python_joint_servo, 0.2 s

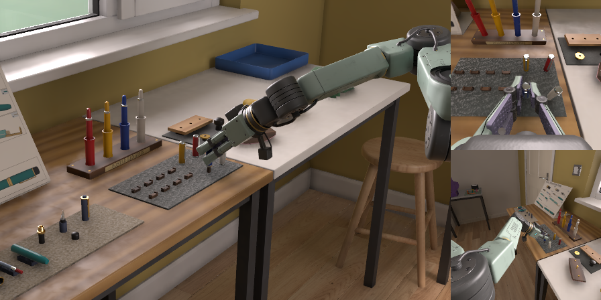R joints 70 100 -97 132 -135 63 -98, 762 -39 51, 74 -4 -67, -6 -100 0, 13. Torso joints 572. Base. Camera -15 1311 680, 45 -81 -37, -87 -49 4
arm.servo_j([1.222, 1.749, -1.685, 2.309, -2.362, 1.107, -1.717])
arm.gripper.move(0.013)
torso.move(0.572)
base.move(0.000, 0.000, 0.000)

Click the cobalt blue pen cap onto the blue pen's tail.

arm.servo_j([1.232, 1.803, -1.593, 2.294, -2.242, 1.111, -1.765])
arm.gripper.move(0.000)
